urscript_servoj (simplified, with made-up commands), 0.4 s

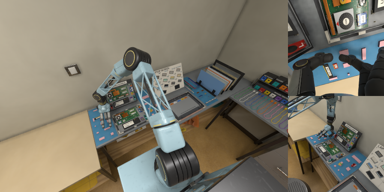R joints 8 60 37 97 -44 44 -114, 693 219 36, -9 2 -100, -96 26 10, 15, tips 0 -20 158, 30 124 157, 0 18 160, -30 124 157. Torso joints 563. Base. Camera 12 168 935, 62 -30 -72, -44 -90 0
servoj([0.1403, 1.0534, 0.6414, 1.6932, -0.7754, 0.7592, -1.9961])
rq_move(230)
set_thumb([0.000, -0.020, 0.158])
set_index([0.030, 0.124, 0.157])
set_middle([0.000, 0.018, 0.160])
set_ring([-0.030, 0.124, 0.157])
set_torso([0.563])
set_base([0.000, 0.000, 0.0000])

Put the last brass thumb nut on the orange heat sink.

servoj([0.1188, 1.0863, 0.6417, 1.6420, -0.7883, 0.7693, -2.0258])
rq_move(229)
set_base([0.000, 0.000, 0.0001])
